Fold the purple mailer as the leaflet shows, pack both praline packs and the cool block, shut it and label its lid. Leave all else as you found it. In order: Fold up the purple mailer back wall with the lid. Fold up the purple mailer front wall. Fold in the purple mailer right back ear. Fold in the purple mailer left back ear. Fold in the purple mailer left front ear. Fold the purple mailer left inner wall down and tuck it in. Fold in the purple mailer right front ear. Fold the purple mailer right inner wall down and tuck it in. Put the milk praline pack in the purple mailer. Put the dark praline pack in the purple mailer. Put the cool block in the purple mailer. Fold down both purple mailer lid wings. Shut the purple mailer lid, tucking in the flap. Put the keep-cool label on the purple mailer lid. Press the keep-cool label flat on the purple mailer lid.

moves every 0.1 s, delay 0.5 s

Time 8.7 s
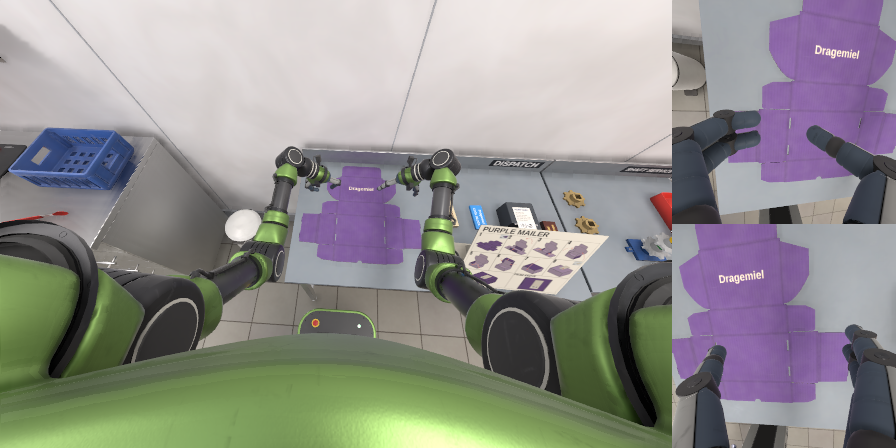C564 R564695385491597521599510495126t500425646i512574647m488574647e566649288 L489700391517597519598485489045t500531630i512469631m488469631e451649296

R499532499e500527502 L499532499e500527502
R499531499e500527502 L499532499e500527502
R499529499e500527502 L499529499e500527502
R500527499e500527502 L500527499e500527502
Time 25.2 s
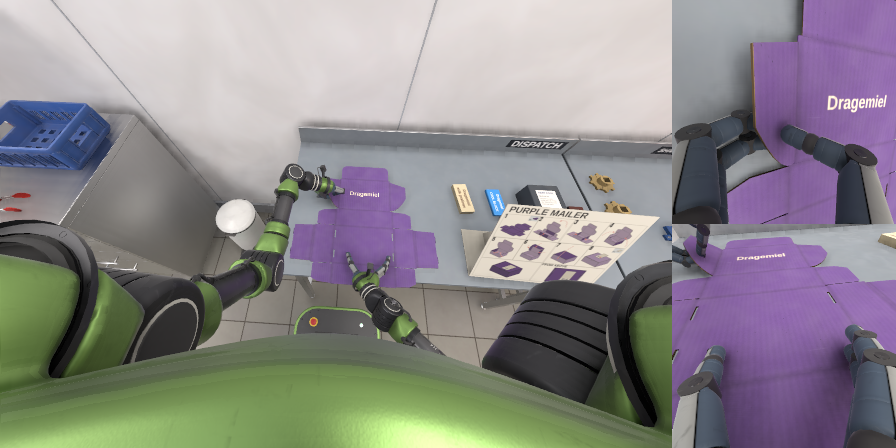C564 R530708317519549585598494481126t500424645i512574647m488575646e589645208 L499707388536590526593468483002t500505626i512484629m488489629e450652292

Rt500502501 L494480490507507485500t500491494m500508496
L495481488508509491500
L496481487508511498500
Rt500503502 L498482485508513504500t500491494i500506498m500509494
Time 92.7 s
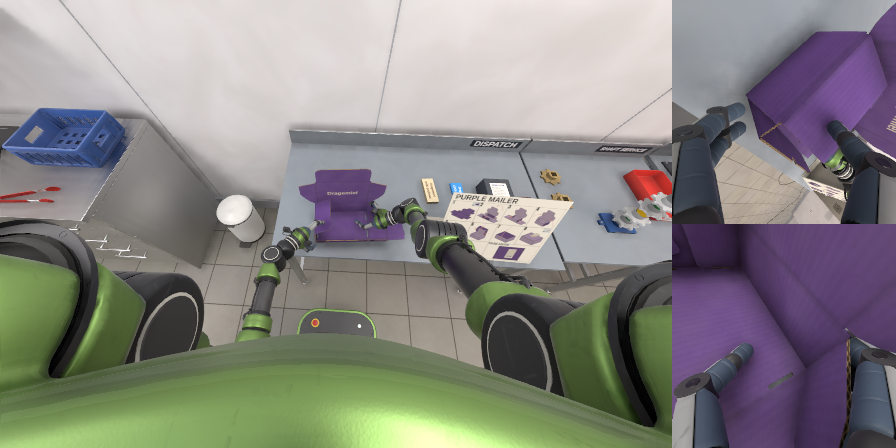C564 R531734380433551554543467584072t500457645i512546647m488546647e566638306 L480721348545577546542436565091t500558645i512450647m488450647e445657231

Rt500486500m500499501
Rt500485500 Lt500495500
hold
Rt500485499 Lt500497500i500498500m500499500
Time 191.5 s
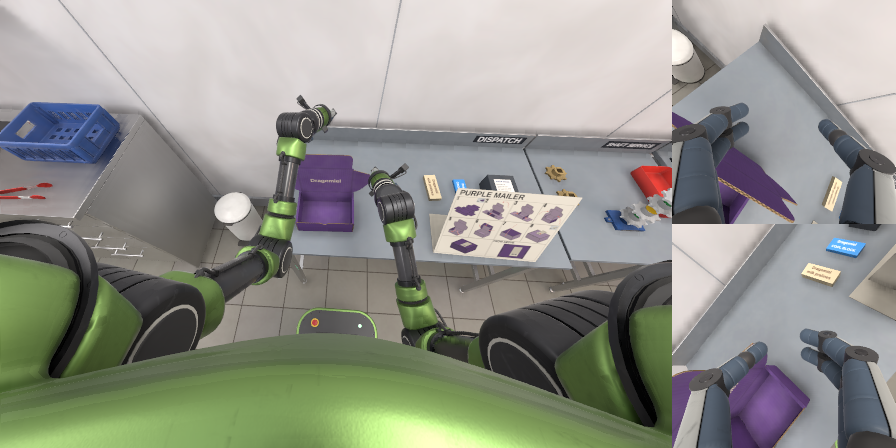C564 R545661370534572561565529430036t500473645i512526647m488526647e555660246 L486646418497578563580464548077t500548646i512454647m488453647e456647299

R500473498e500472501 L500473498e500472500
R500481499e500478500 L500481499e500479500
L500490499
hold
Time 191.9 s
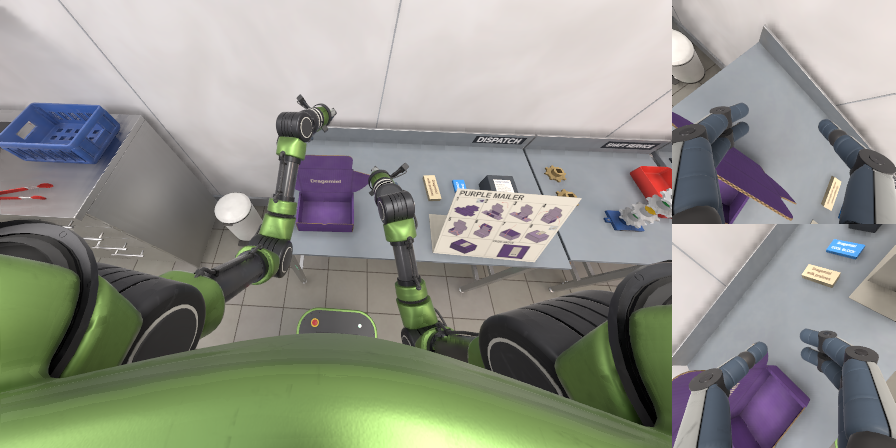C564 R545661369534572561565529430036t500473645i512526647m488526647e555660246 L486646418497578563580464548077t500548646i512454647m488453647e456647299

hold
hold
B502498499
B507492493
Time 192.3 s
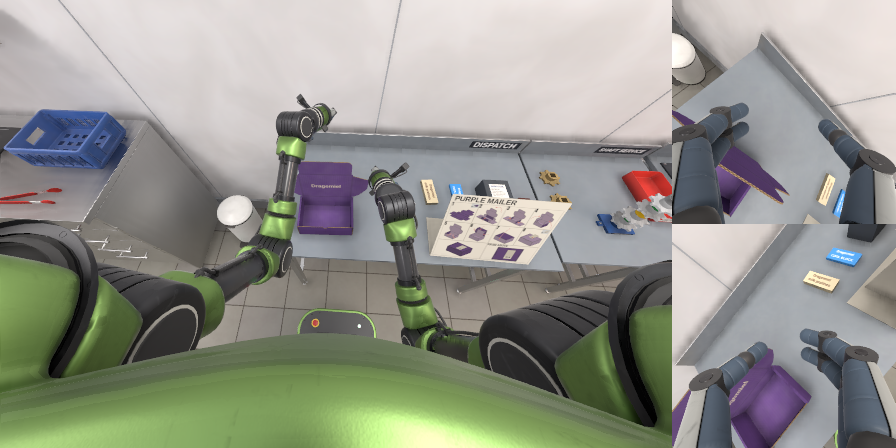C564 R545661370534572561565529430036t500473645i512526647m488526647e555660246 L487645418497578563580464548077t500548646i512454647m488453647e456647299

R500499499 B515483485
B523474477
B530466471
B535458465
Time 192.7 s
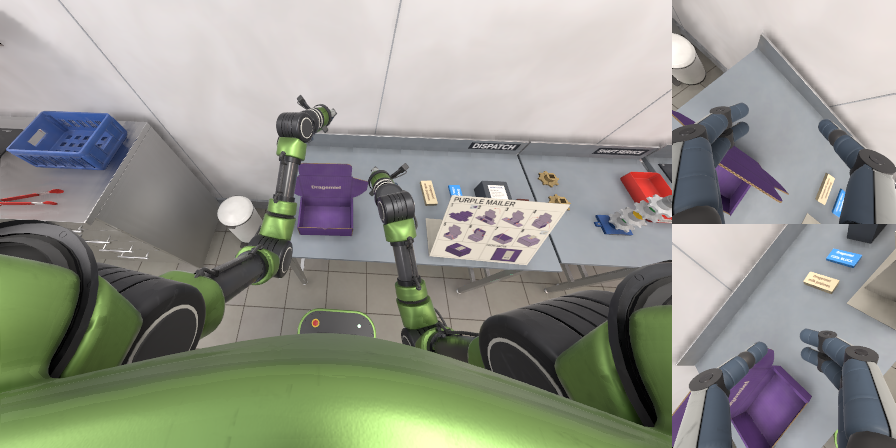C564 R545661370534572561565529430036t500473645i512526647m488526647e555660246 L487646418497578563580464548077t500548646i512454647m488453647e456647299

B540453461
B542450458
B543449457
B542450457
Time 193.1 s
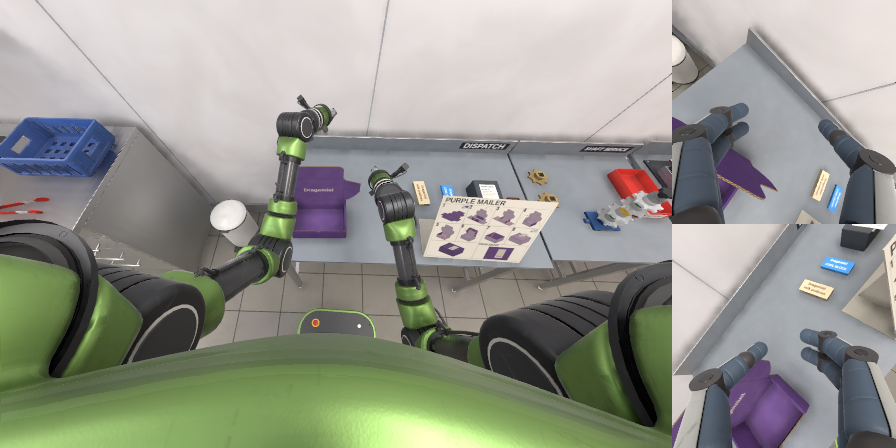C563 R546660371534571561565529430036t500473645i512526647m488526647e558660248 L488645419497577563580463548077t500548646i512454647m488453647e459647301

B540452459
B537456462
B533461467
B527469473
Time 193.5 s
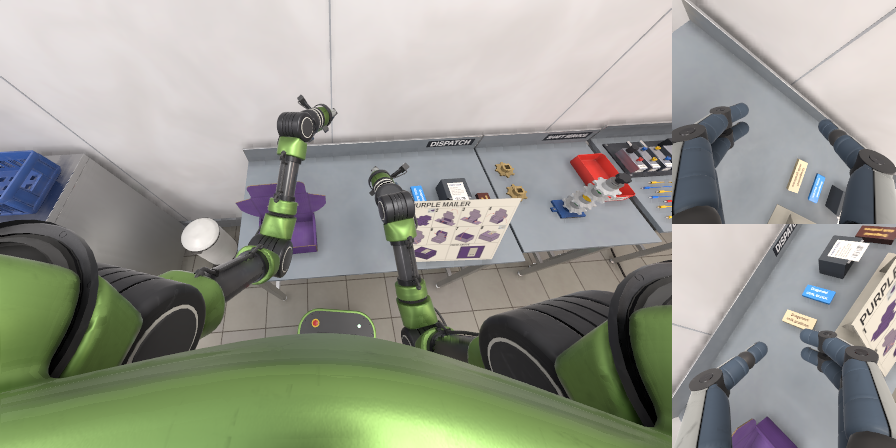C564 R545661370534572561565529430036t500473645i512526647m488526647e555660245 L487646418497578563580464548077t500548646i512454647m488453647e457647299

B520477480
B513486488
hold
hold
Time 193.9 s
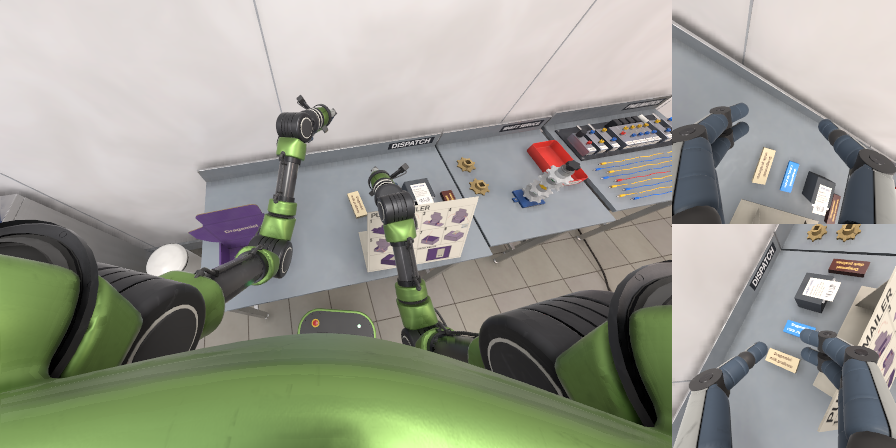C564 R545661369534572561565529430036t500473645i512526647m488526647e555660245 L486646418497578563580464548077t500548646i512454647m488453647e456647298

hold
hold
hold
hold
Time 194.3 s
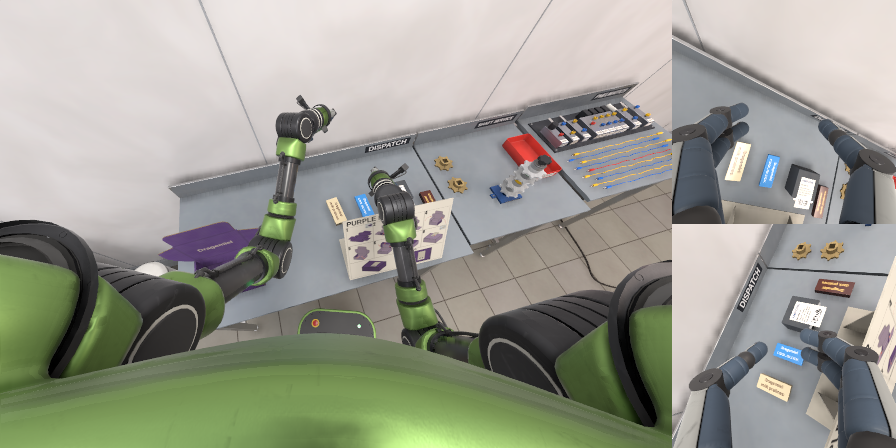C564 R544661369534572561565529430036t500473645i512526647m488526647e553660244 L485646417496578563580464548077t500548646i512454647m488453647e454647297

hold
hold
hold
hold
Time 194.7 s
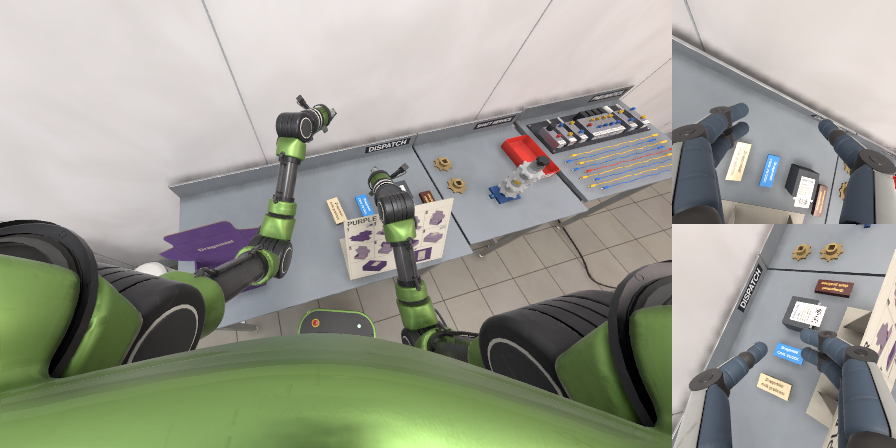C564 R545661370534571561565529430036t500473645i512526647m488526647e556660246 L487646418497577563580464548077t500548646i512454647m488453647e457647300

hold
hold
hold
L506520497496502501500
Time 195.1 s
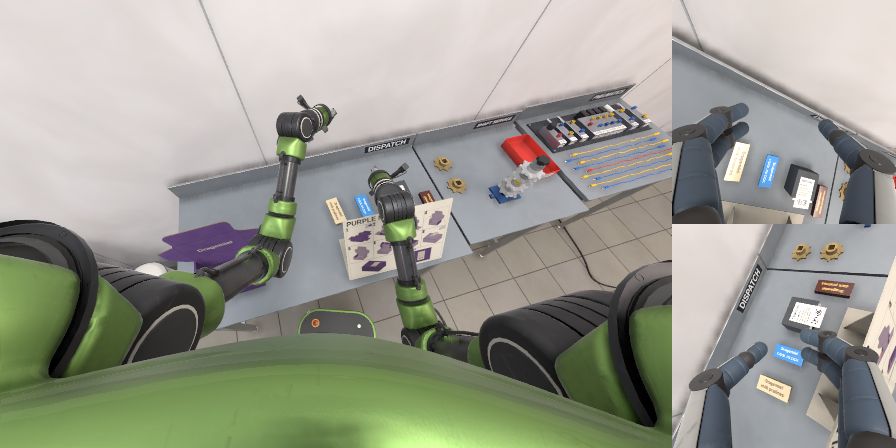C564 R545661369534572561565529430036t500473645i512526647m488526647e555660245 L486646418497578563580464548077t500548646i512454647m488453647e456647299

L512540494492504502500
L516557490489505503500
L517562487488505503500
L517564484488506503500
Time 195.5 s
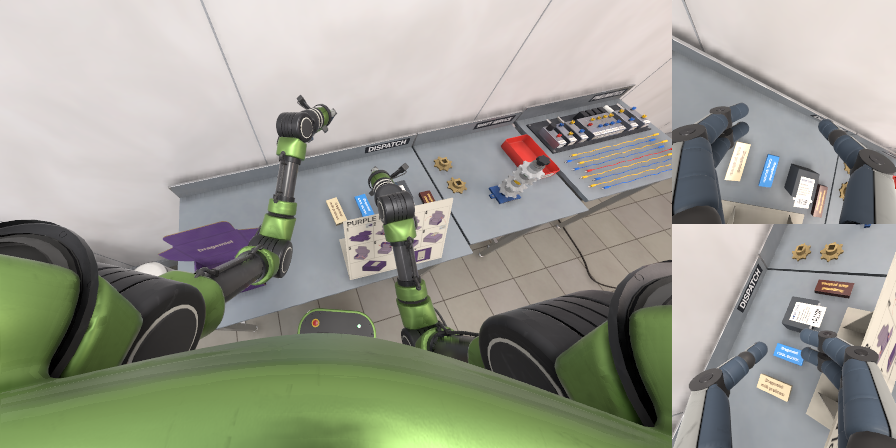C564 R545661370534572561565529430036t500473645i512526647m488526647e555660246 L487646418497578563580464548077t500548646i512454647m488453647e457647299

L516564482488506503500
L515563479488506503500
L513562477488505503500
L512562475488505503500
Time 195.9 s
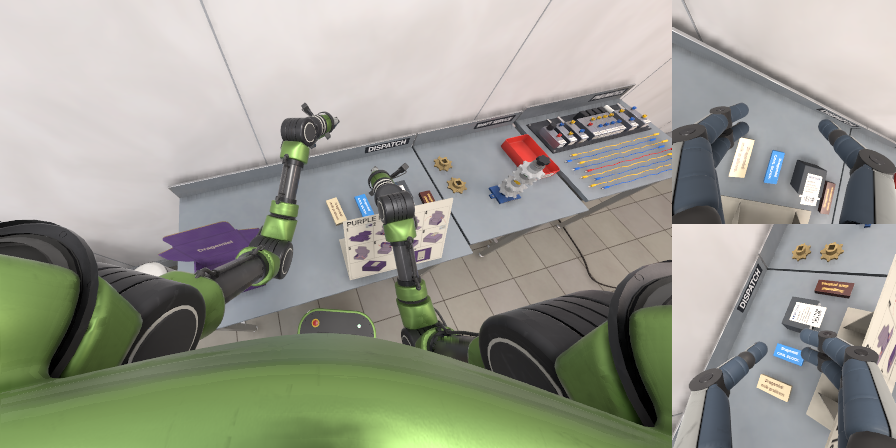C564 R545661370534572561565529430036t500473645i512526647m488526647e555660246 L489656417497582558582469548077t500548646i512454647m488453647e457648298

L511561473488506503500
L510560470488506503500
L509559468488505503500
L508559466488505503500
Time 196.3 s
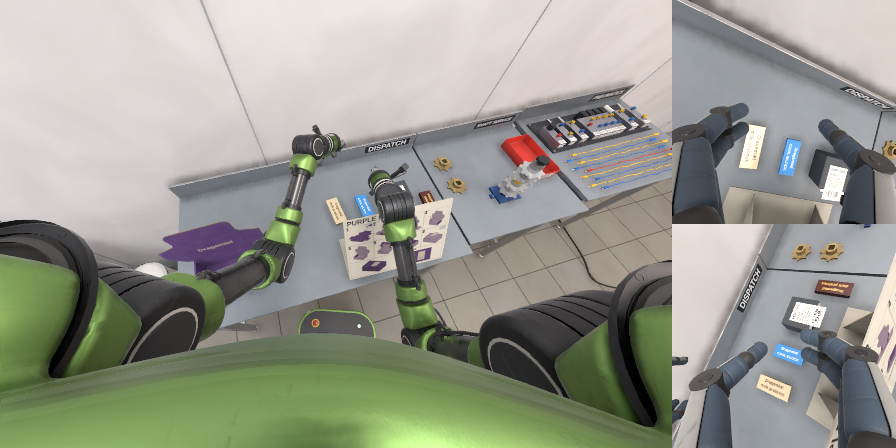C564 R545661370534572561565529430036t500473645i512526647m488526647e555660246 L495677412497589546586478546077t500548646i512454647m488453647e458649296

L507558465488505503500
L506558466489505503500
L504555469490504502500
L502540478
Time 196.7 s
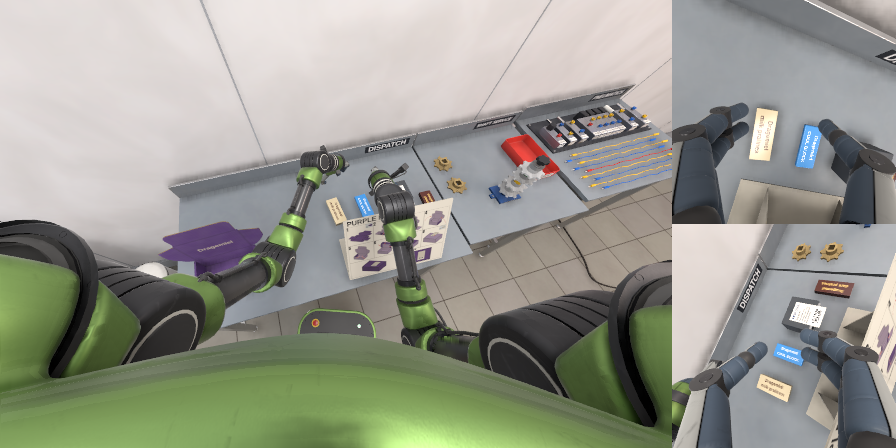C564 R545661370534572561565529430036t500473645i512526647m488526647e555660246 L498697403497594534589488543077t500548646i512454647m488453647e458650294

hold
L500507495
hold
hold
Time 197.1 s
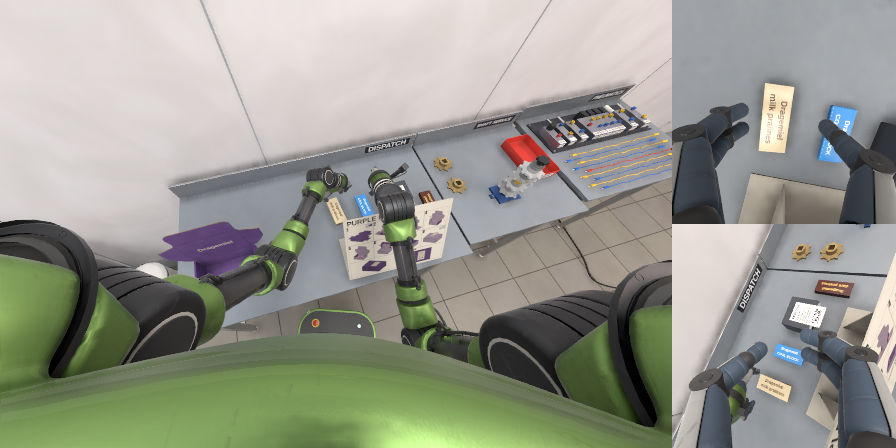C564 R545661370534572561565529430036t500473645i512526647m488526647e555660246 L501717392494597522592497539077t500548646i512454647m488453647e459650293

hold
hold
hold
hold
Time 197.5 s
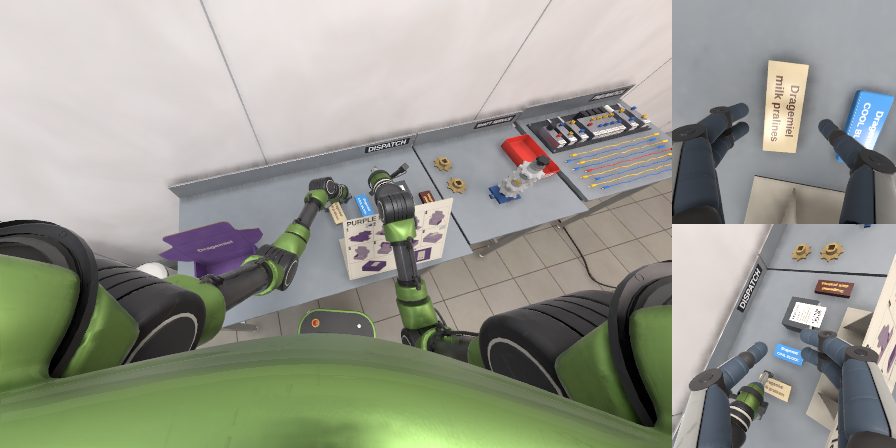C564 R545661370534572561565529430036t500473645i512526647m488526647e555660246 L501727387494598516593500537077t500548646i512454647m488453647e460650292

L500498500
hold
hold
L500499499500500501500
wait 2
L500512499500501500500
L499524498500502500500
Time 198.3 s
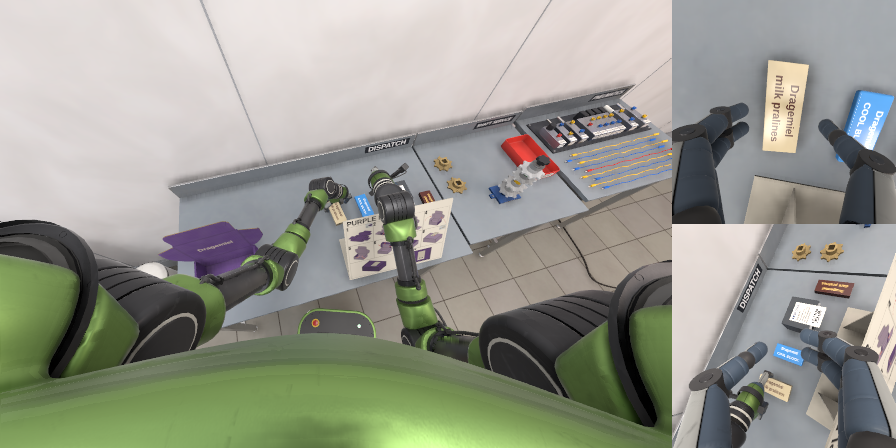C564 R545661370534572561565529430036t500473645i512526647m488526647e555660246 L501727387494599516593500537077t500548646i512454647m488453647e460650293

L499532498
L499533499t500497500i500502500m500503500
L500526499m500502500
L500519499m500503500
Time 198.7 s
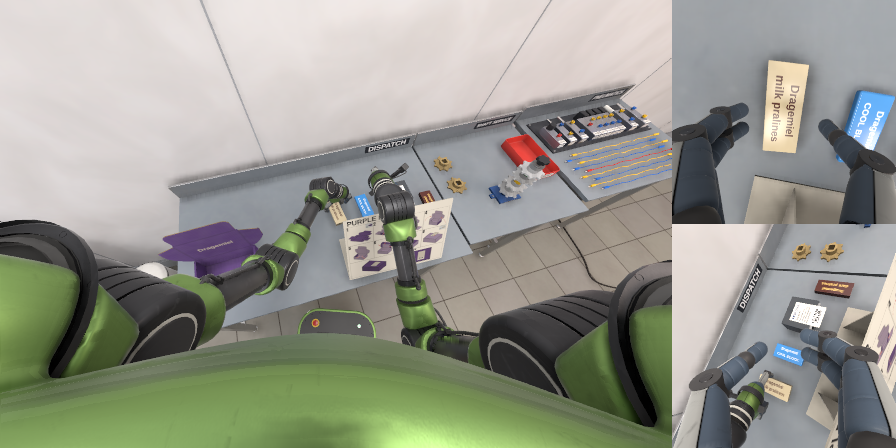C564 R545661370534572561565529430036t500473645i512526647m488526647e555660246 L501727387493598516593500537077t500548646i512454647m488453647e460650293

L500510498t500498500i500502500m500502500
Lt500494500i500505500m500505500
Lt500500499i500501500m500501500
L499499499t500497500i500503500m500504500
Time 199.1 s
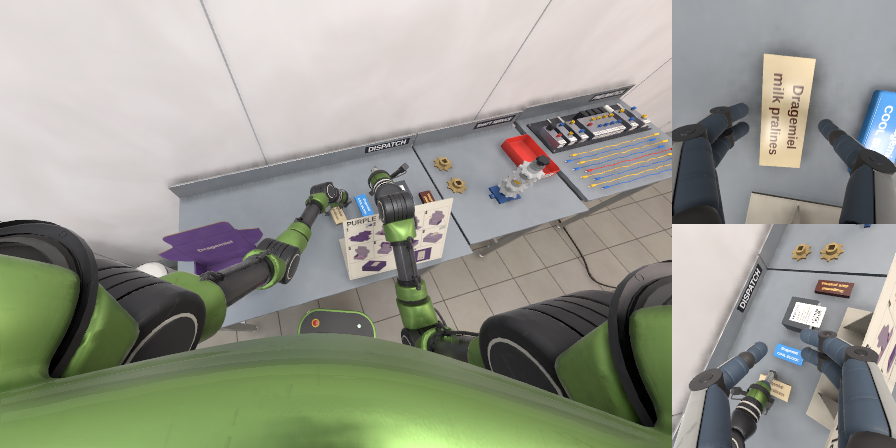C564 R545661370534572561565529430036t500473645i512526647m488526647e555660246 L501737387493599516593500536075t500547646i512454647m488454647e461648296

Lt500491500i500510500m500511500
Lt500488500i500512500m500512500
Lt500498500i500501500m500501500
Lt500496499i500502499m500503499
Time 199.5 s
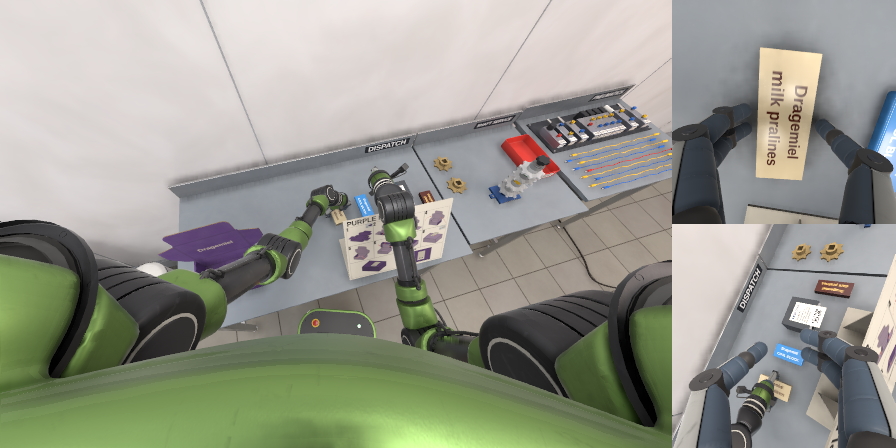C564 R545661370534572561565529430036t500473645i512526647m488526647e555660246 L501741387493598516593500536068t500543646i512457647m488458647e462646299

Lt500493498i500504499m500505499
Lt500490498i500508499m500508499
L500499499m500508499
Li500507499
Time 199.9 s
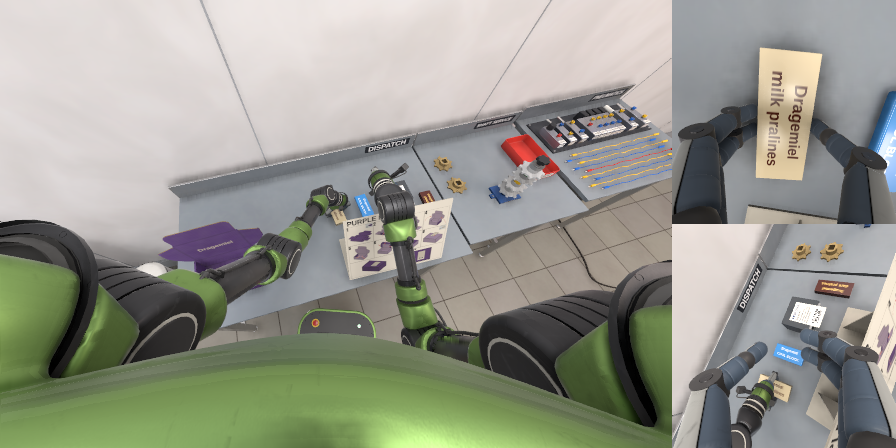C564 R545661370534572561565529430036t500473645i512526647m488526647e555660246 L501741387493598516593500536053t500536646i512465647m488466647e462646299

Lt500492499i500507499
hold
hold
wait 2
L501490500
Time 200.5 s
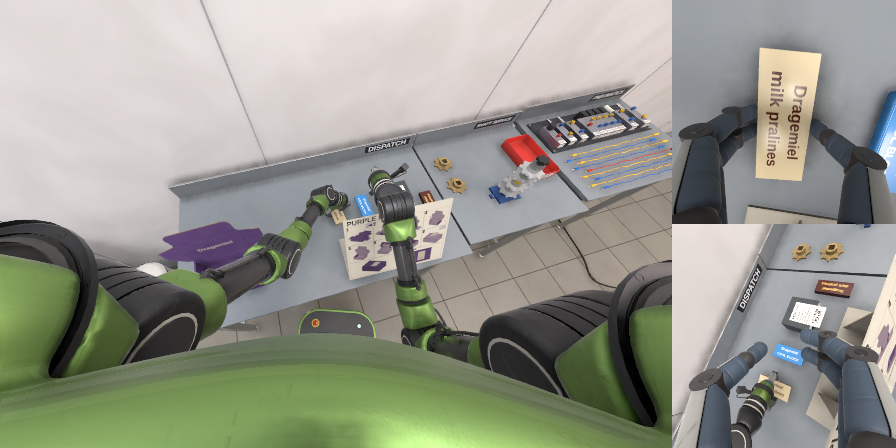C564 R545661370534572561565529430036t500473645i512526647m488526647e555660246 L501741387493598516593500536051t500534645i512466646m488466646e462646299

L502479501500500499500
L502465503501500499500
L498455504502500499500
L488447510504499500500
L476445515506497501500
L461451520507495503500
L448460522507494504500
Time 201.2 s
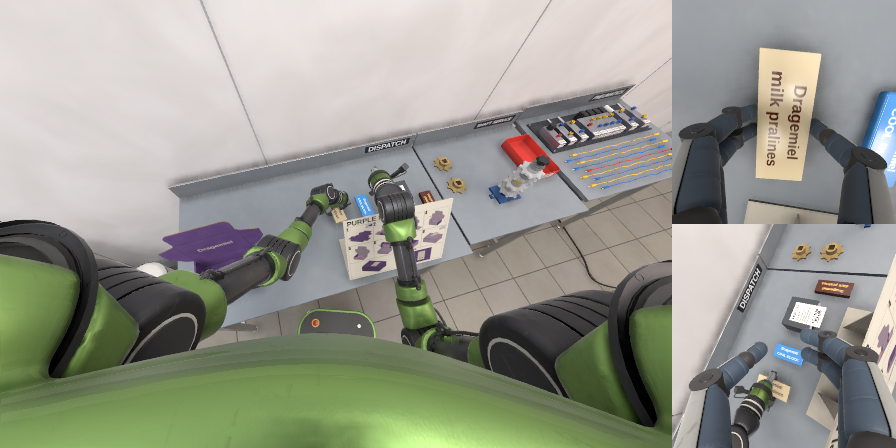C564 R545661370534572561565529430036t500473645i512526647m488526647e555660246 L502737387494599516593500536051t500534645i512466646m488466646e462647298

L439470520507494506500
L433477517506493507500
L431481514505493507500
L429484510503493508500
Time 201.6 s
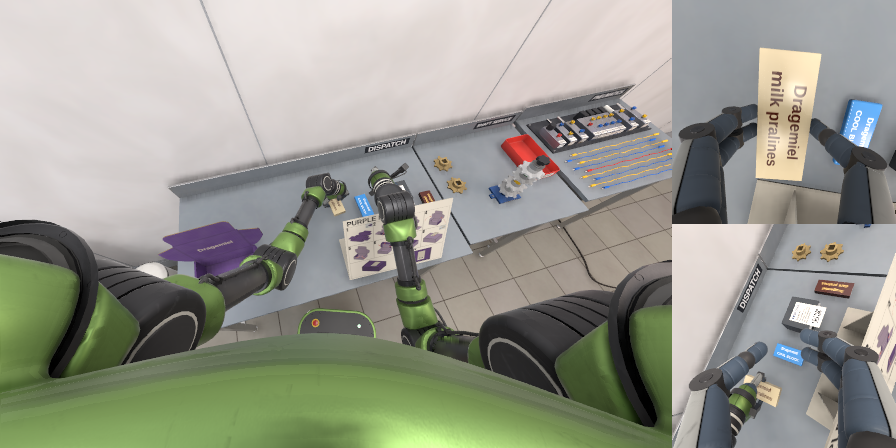C564 R545661370534572561565529430036t500473645i512526647m488526647e555660246 L498721391494598521593498537051t500534645i512466646m488466646e459650293

L429485506503493508500
L428486503502492508500
L428485500502492508500
L428485498501492508500
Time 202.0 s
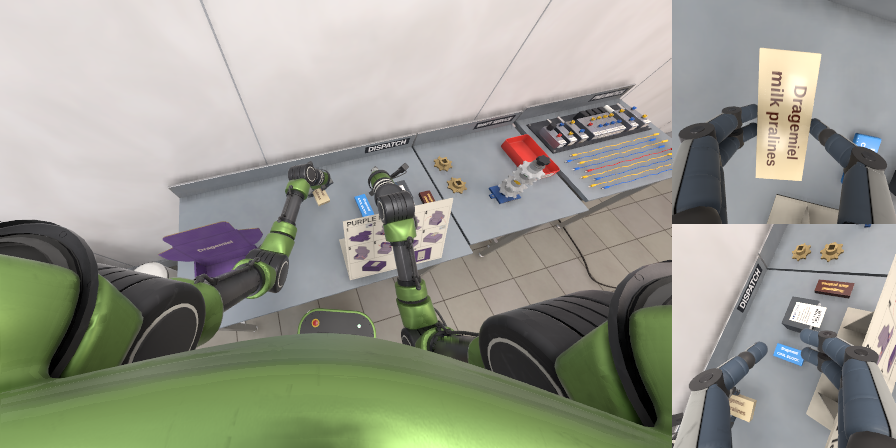C564 R545661370534572561565529430036t500473645i512526647m488526647e555660246 L478711398486595527590501544051t500534645i512466646m488466646e454652291

L428485494501492509500
L429485491501492509500
L429485488501491509500
L430485485500491509500
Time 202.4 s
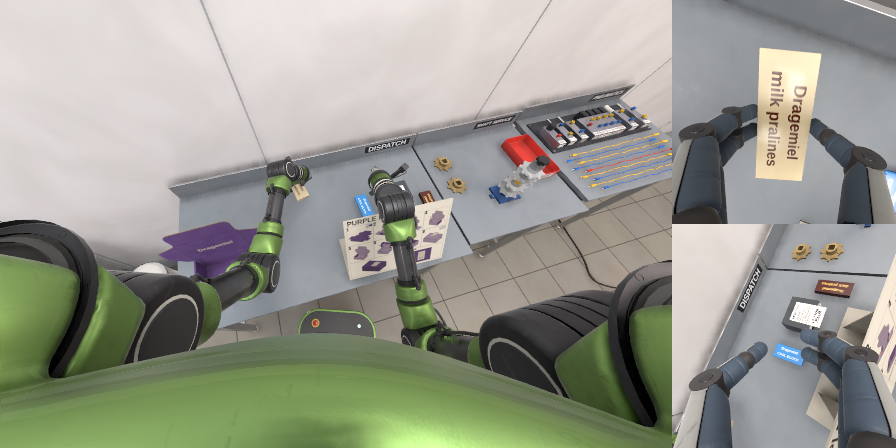C564 R545661370534572561565529430036t500473645i512526647m488526647e555660246 L455707401476593528586506551051t500534645i512466646m488466646e448653290

L431484482500491509500
L432484479499491508500
L433484476499491508500
L434484474498491508500
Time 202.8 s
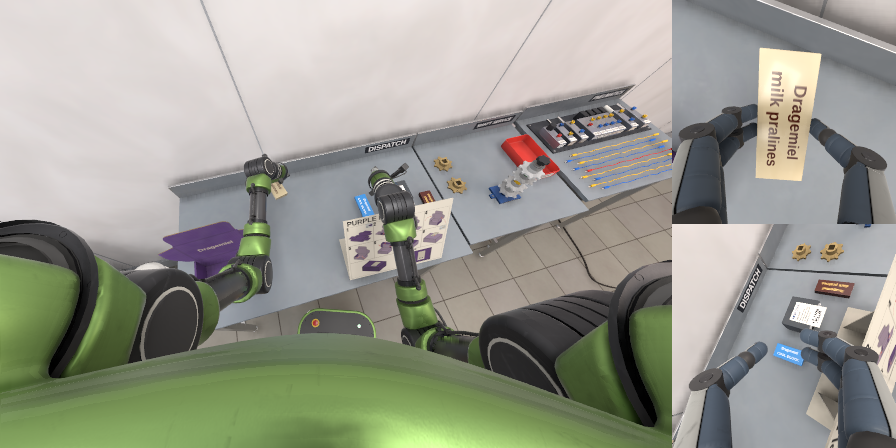C564 R545661370534572561565529430036t500473645i512526647m488526647e555660246 L431702400466590527580513558051t500534645i512466646m488466646e444653288

L435484470498491508500
L436483468498491509500
L438484464498491508500
L440483462497491508500
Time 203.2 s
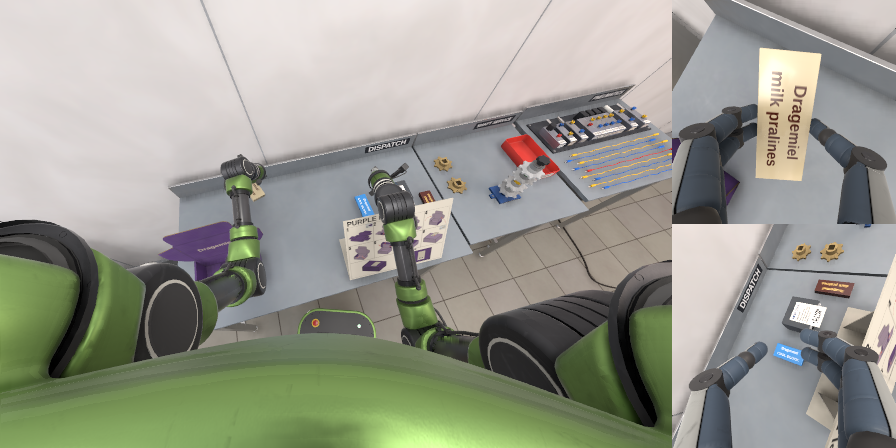C564 R545661370534572561565529430036t500473645i512526647m488526647e555660246 L408697394455586523572520566051t500534645i512466646m488466646e439654286

L442483459496490508500
L443483457496490508500
L445483454495490508500
L450484454495491508500
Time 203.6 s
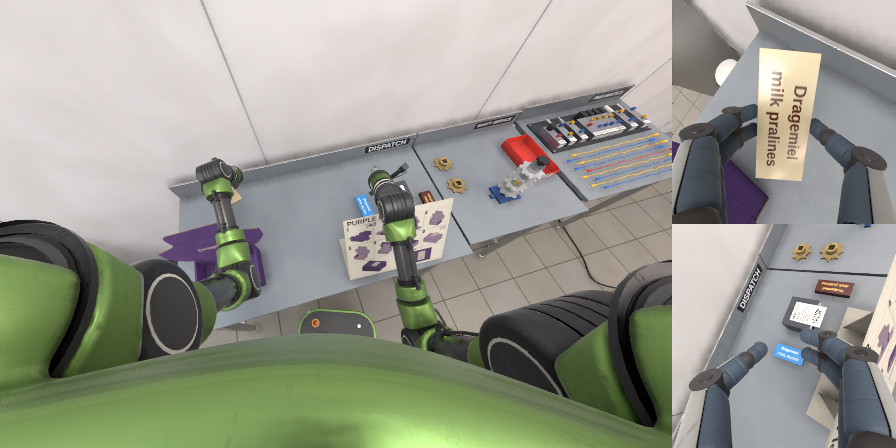C564 R545661370534572561565529430036t500473645i512526647m488526647e556660246 L387692385446582516563527572051t500534645i512466646m488466646e435655283

L465488465496493506500
hold
hold
hold
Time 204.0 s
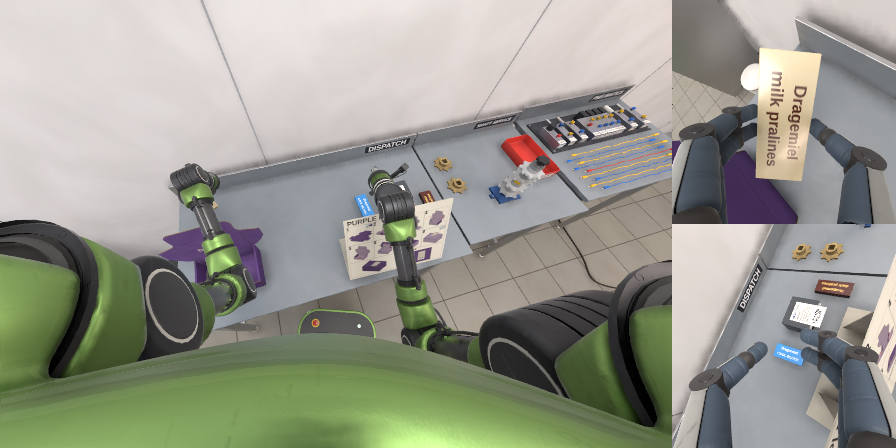C564 R545661370534572561565529430036t500473645i512526647m488526647e556660246 L367687372438578507553535577051t500534645i512466646m488466646e432655280

hold
hold
hold
hold
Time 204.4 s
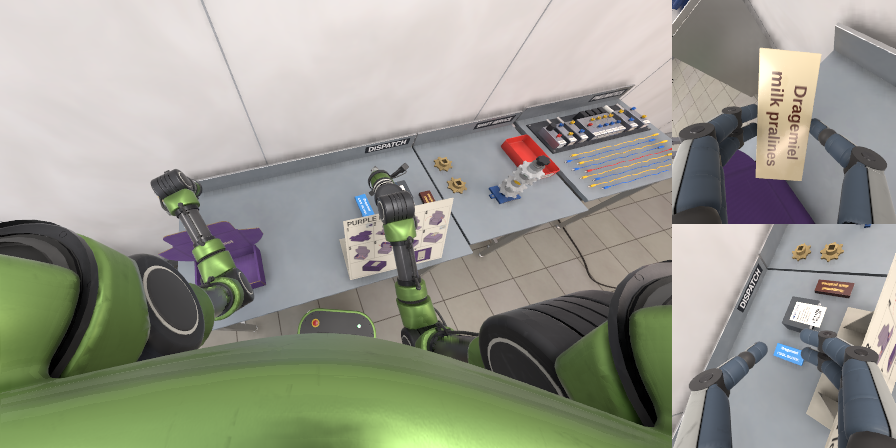C564 R545661370534572561565529430036t500473645i512526647m488526647e556660246 L356684362433574500545541579051t500534645i512466646m488466646e431656277

L502498498
hold
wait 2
L486495482498497502500
L472490465496494504500
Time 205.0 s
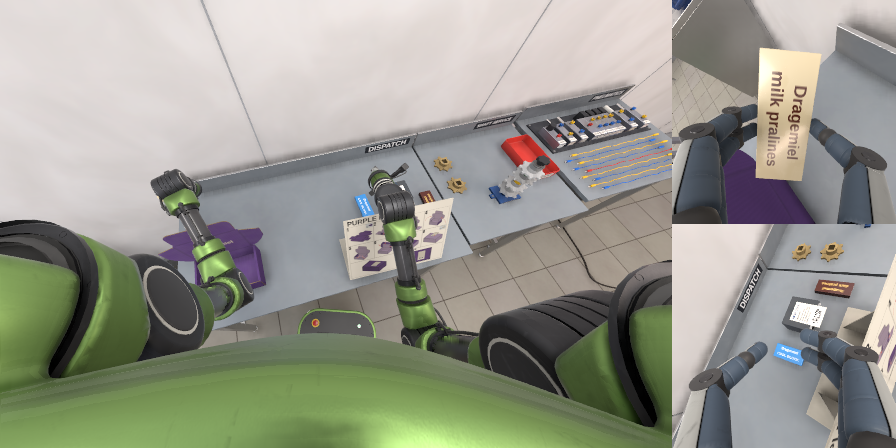C564 R545661370534572561565529430036t500473645i512526647m488526647e556660246 L356684362433574499545541579051t500534645i512466646m488466646e430656277

L461487449494491505500
L460486442493490505500
L462487438492490505500
L466488436492490504500
L471490433492490502500
